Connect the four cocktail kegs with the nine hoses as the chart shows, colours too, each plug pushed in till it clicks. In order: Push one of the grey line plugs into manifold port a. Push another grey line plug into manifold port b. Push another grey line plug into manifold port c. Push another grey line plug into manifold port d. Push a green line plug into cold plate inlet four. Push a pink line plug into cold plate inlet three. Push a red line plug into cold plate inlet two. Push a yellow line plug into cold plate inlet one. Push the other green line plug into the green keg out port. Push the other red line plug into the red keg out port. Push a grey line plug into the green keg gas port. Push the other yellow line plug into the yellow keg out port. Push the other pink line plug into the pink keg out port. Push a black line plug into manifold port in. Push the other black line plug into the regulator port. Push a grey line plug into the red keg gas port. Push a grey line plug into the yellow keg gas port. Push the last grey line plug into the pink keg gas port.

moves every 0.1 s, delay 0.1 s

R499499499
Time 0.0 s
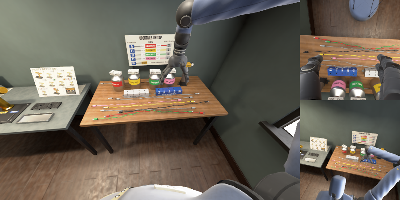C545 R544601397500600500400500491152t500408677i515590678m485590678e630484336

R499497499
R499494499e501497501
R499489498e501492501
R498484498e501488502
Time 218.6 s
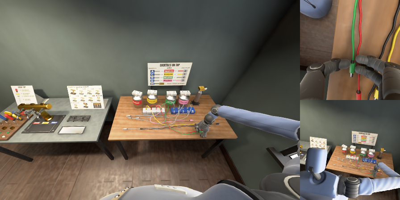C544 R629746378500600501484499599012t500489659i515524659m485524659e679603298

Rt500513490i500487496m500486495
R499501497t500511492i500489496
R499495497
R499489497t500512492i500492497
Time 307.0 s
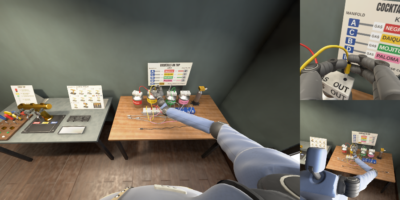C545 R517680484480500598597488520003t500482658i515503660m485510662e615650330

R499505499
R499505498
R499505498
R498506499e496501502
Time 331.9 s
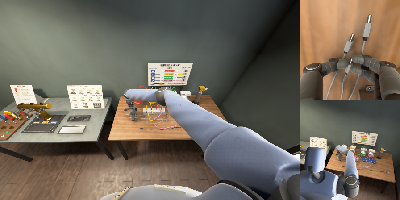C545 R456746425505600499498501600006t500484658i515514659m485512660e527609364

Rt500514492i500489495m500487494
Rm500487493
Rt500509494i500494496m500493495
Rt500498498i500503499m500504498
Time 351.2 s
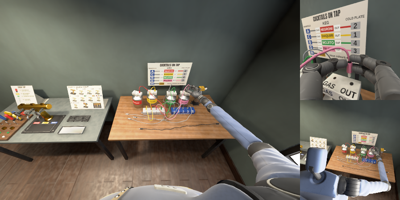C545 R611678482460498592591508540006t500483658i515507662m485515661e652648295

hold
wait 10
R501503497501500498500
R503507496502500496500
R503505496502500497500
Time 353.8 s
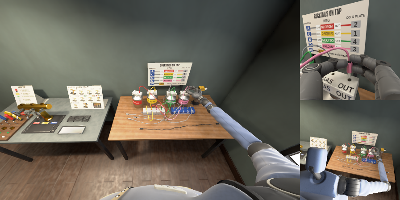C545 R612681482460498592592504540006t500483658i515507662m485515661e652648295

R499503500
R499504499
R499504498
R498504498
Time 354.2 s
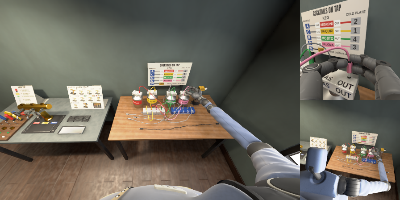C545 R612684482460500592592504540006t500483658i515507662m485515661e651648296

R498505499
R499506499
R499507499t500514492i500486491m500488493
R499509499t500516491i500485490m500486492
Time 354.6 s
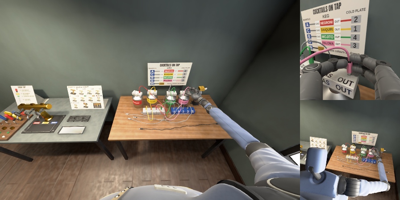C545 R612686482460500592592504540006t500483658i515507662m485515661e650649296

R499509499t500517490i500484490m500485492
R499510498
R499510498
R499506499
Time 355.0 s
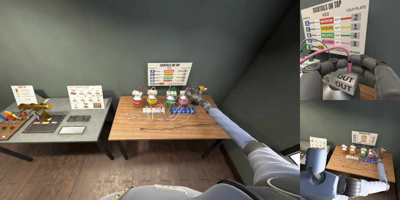C544 R612688483460499592592504540005t500483658i515507662m485515661e649650298

R499502498
R499498498e502498501
Re502498502
R498498498
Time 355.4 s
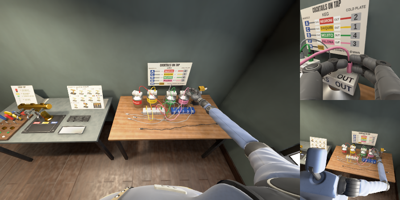C545 R612688482460500592592504540005t500483658i515507662m485515661e649650297

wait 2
R499498498t500514493i500488493m500489495
R499498497t500500505i500505504m500503505
Rt500482512i500526510m500520511
R500497497t500473513i500532511m500528512
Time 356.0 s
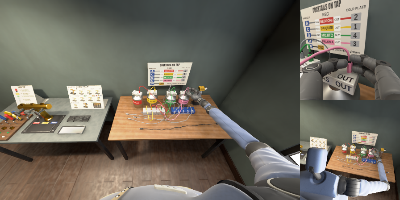C545 R612688482460500592592504540006t500483659i515508663m485515662e650649296

R503496491t500472510i500534509m500528510
R507494482t500485504i500519504m500515504
R515493473t500495501i500508501
R522490469500500499500
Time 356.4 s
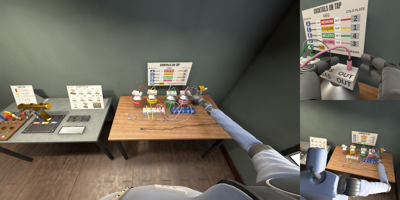C545 R614687478460500592592504540066t500455673i515543675m485544675e653649292

R530488469496497497500t500500499e532474479
R532488471491495495500
R529487472488493493500
R522489470487492492500
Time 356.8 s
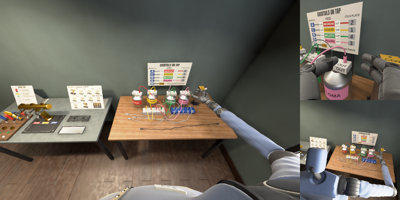C544 R626683465458508590591503542067t500455673i515544675m485545675e667639281

R517487469486492492500
R513488467486492492500
R510488465486491492500e526450494
R508488464487491492500e522452495
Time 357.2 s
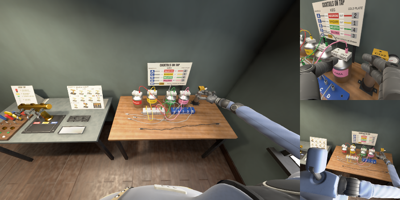C545 R633680454452527583587502550067t500455673i515544674m485545675e681618275

R507489466488492493500
R505490469490494495500
R502494481494496497500
hold
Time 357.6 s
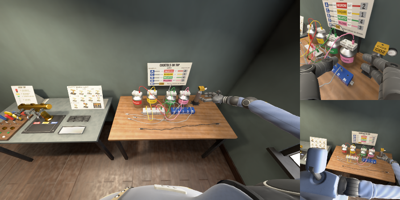C544 R637676438447548570581503559067t500455673i515544674m485545675e690599271

R498498499
hold
hold
R506505502499497497500t500505493i500491487m500491487
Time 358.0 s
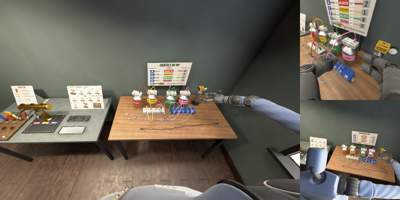C545 R637676436446550568580503560067t500455673i515544674m485545675e690598271

R515512506498494494500t500511487i500488486m500488486
R522518508497491492500t500511487i500489488m500489488e487517527
R526522507496489490500t500508491i500490495m500490495e483521533
R525524502495488488500i500491498m500491498e482517536
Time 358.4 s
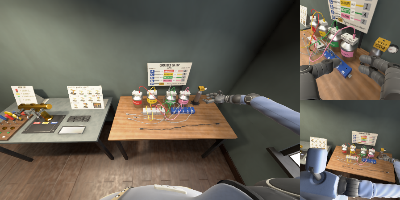C544 R642680438445554564576500565049t500462664i515534663m485534663e688601277

R525523496495488487500t500502499i500494499m500494499
R524521491495488487500t500504501i500496500m500496500
R524519488495488486500t500506501m500498500
R522518485494489486500t500500499i500497500m500497500
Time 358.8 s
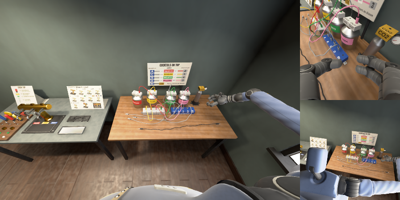C545 R655693438445568549560492579034t500469658i515525660m485525660e682604289

R521519484494490485500t500502498i500495498m500495498
R520519482495490485500t500501499i500499499m500499499
R520517481496490484500t500506499i500497499m500497499
R518515479496491484500t500502501i500503501m500503501
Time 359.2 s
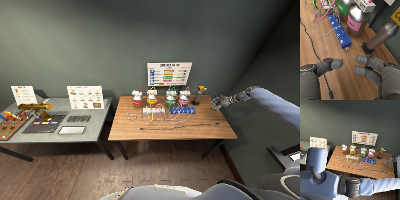C545 R665703431453581536544487589027t500472657i515521659m485522659e680600296

R516515477495491484500t500501501
R515514476495490485500
R515514475495490485500
R514513474495491485500
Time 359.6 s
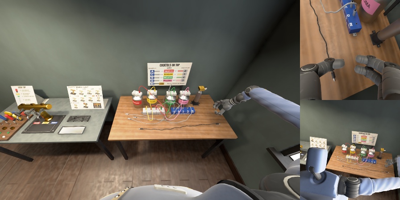C545 R673710422468592525527484595027t500475658i515524660m485524660e681597297

R512513474494491485500
R512515474493490487500
R510519475492489488500
R508526480492490488500
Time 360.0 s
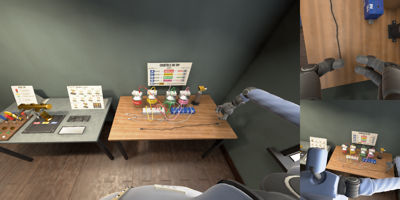C545 R680718411485598514510487599027t500475658i515524660m485524660e682596296

R505530486491490490500e482515525
R501528493493493493500e481516526
R499522498496496495500e484514521
R499512498
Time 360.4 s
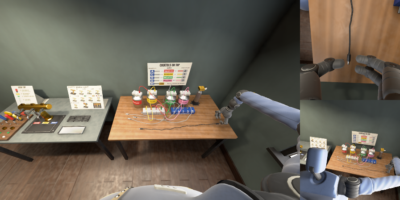C545 R683728405497600503496497600027t500475658i515524660m485524660e677600302

hold
R499498498
hold
hold
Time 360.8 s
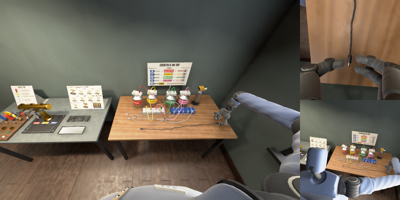C545 R683733404500600500493500600027t500475658i515524660m485524660e676601304

hold
R498509499500501500500
R498520499
R498525499500501500500
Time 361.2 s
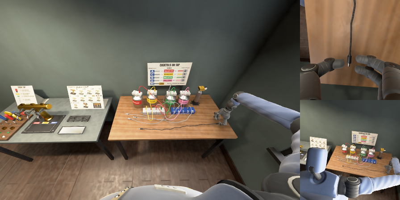C545 R683735404500600500494500600027t500475658i515524660m485524660e675602305

R499523499500501500500
R499518499500501500500
R499512499500501499500
R499505499
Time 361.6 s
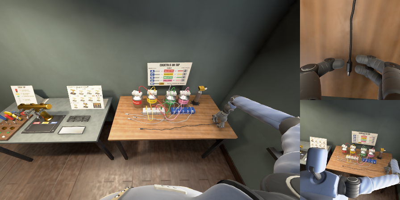C545 R683746404499600499496501600027t500475658i515524660m485524660e671608308

hold
hold
hold
hold
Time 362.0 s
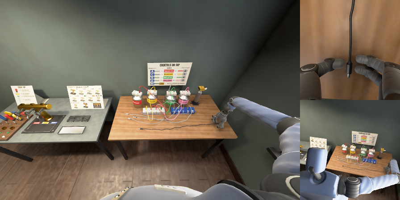C545 R683747405500600500496500600027t500475658i515524660m485524660e670609309

Rt500505500i500496500m500496500
hold
Rt500505500m500495500
R499499498i500496501m500496501
Rt500502501i500496501m500496501
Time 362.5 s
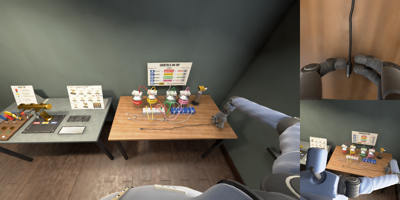C545 R683747405500600500496500600018t500479658i515520659m485520659e670609309

Rt500502501i500496501m500496501
Rt500503500i500495500m500495500
Rt500504500i500495500m500495500
Rt500499500i500495500m500500499
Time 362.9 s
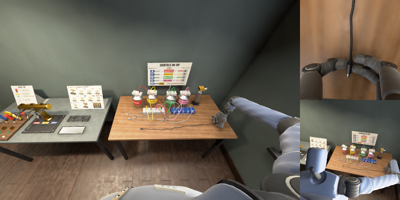C545 R683747405500600500496500600012t500481659i515516660m485516660e670609308

Ri500495500m500501500
Ri500495500
Ri500495500
Ri500495500
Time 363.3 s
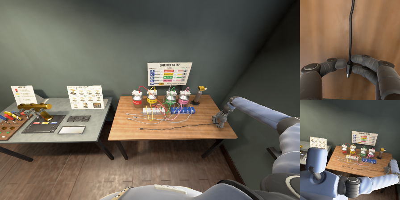C545 R683747405500600500496500600011t500480658i515511660m485516660e670609308

Ri500495500
Ri500495500
Ri500495500
Rt500504499i500498499m500498499
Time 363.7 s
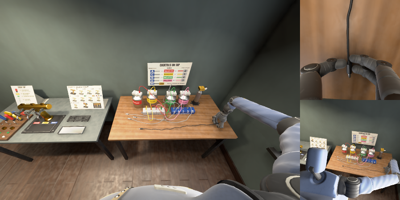C545 R683747405500600500496500600010t500480659i515507660m485516660e670609308

Rt500511495i500494496m500492496
Rt500517491i500489493m500487494
Rt500518490i500487492m500486493
R499496498t500516491
